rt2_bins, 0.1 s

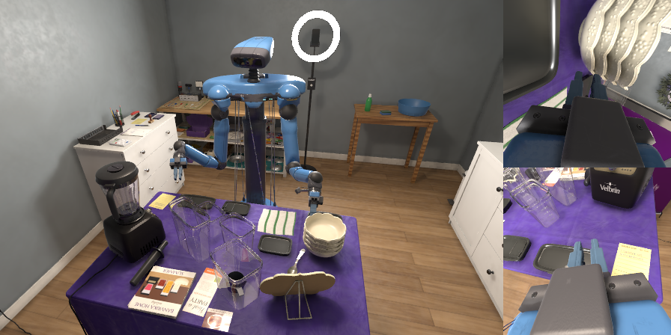R 417 -440 158, 87 10 -48, 11 -99 0, 16. L 687 302 87, 84 -16 -51, 51 -10 86, 18. Base. Camera 1789 43 1017, -86 -3 -50, -3 100 -2

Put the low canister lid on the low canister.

0 128 128 128 128 128 128 211 128 128 128 128 128 128 205 123 120 128
